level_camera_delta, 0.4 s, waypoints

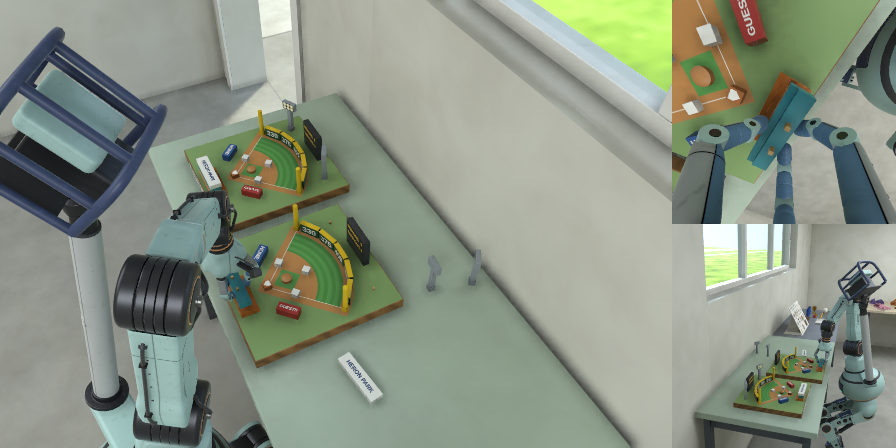R -237 1077 800, 5 100 3, -90 5 -42, 30, tips 0 -28 147, 16 11 145, -18 11 145. Base. Camera 1154, -1 74 68, 100 1 0

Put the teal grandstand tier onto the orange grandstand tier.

R499501499500500500485t500510496i500492498m499494499 B500500500
